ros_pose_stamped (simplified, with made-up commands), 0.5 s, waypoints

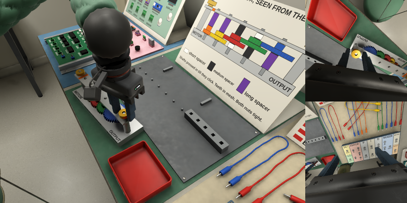R 659 -479 282, 0 0 -100, 0 -100 0, 110. L 531 -74 93, 0 0 -100, -41 91 0, 37. Camera 421 -437 485, 34 63 -70, 86 -51 -4
right_pose: {position: {x: 0.6591, y: -0.4791, z: 0.2822}, orientation: {x: -1.000, y: 0.000, z: 0.001, w: 0.001}}
right_gripper: {position: 0.1100}
left_pose: {position: {x: 0.5311, y: -0.0736, z: 0.0934}, orientation: {x: -0.210, y: 0.978, z: 0.001, w: 0.001}}
left_gripper: {position: 0.0370}

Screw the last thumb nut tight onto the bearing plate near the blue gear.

right_pose: {position: {x: 0.6588, y: -0.4798, z: 0.2822}, orientation: {x: -1.000, y: 0.000, z: 0.001, w: 0.000}}
left_pose: {position: {x: 0.5310, y: -0.0745, z: 0.0935}, orientation: {x: -0.684, y: 0.729, z: 0.001, w: 0.001}}
